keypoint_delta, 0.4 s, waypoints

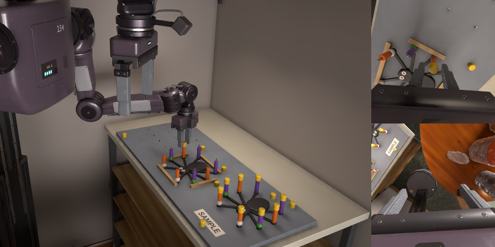R -83 247 670, 0 100 0, -24 0 -97, 110. L 21 658 1302, 0 100 0, 62 0 78, 34. Base. Camera 745, 2 40 91, 100 -4 0

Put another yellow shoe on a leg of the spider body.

R500500501 L485480510500500500500500500 B500500500
